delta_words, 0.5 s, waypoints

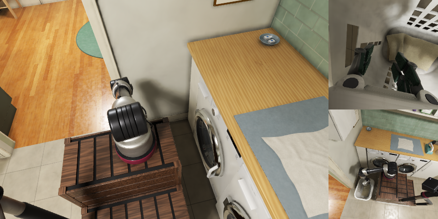R -267 1404 754, 25 97 4, -95 25 -16, 56. Camera 1639, -5 79 61, 100 6 0

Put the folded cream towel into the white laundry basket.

R left 4 up 31 tipaway 0
